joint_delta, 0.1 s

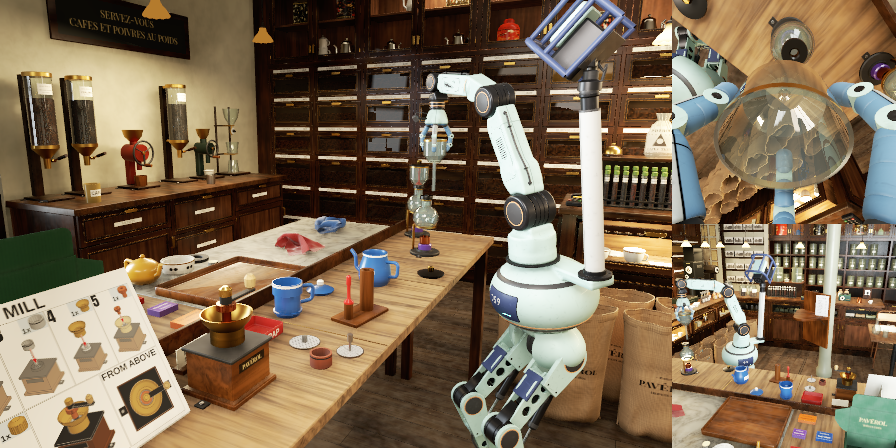R joints 87 15 67 10 97 37, 63 -472 438, 0 0 -100, -54 -84 0, 84, tips 0 -52 146, 44 25 147, -42 24 146. Torso joints 240. Base. Camera 991 1306 536, -27 -94 -20, -96 28 0

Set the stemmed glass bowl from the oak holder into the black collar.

R491516478500505510485t500522496i470484492m530485491 B500500500
